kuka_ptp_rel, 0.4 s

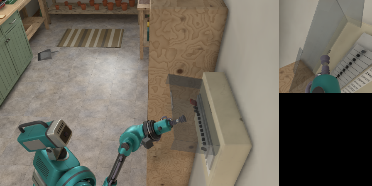R joints 40 131 41 59 -126 41 82, 336 -522 1578, 60 -61 51, -18 -73 -66, 40. Torso joints 350. Camera -116 -812 2122, 52 56 -65, 73 -68 -1

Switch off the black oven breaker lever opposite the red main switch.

PTP_REL {A1 0.10, A2 -5.69, A3 -1.11, A4 -6.76, A5 9.44, A6 -3.84, A7 -14.42}
